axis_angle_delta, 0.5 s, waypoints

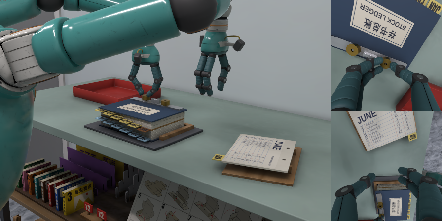R 512 -366 168, -1 0 -100, -100 -2 1, 50, tips 0 -34 146, 12 33 147, -12 33 147. L 546 -84 105, 0 1 -100, -37 93 1, 14, tips 0 15 145, 12 -16 146, -12 -16 146. Base. Camera -365 -964 406, 72 63 -28, 66 -75 1

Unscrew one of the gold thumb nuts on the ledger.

right position: 0.0 0.0 0.0; gripper: 5.0; thumb: 0.0 0.0 0.0; index: 0.0 0.0 0.0; middle: 0.0 0.0 0.0
left position: 0.2 0.0 0.4; rotation: 0.00 0.00 -1.00 59.2; gripper: 1.9; thumb: 0.0 0.3 0.0; index: 0.0 -0.1 0.0; middle: 0.0 -0.1 0.0
base: 0.0 0.0 0.0
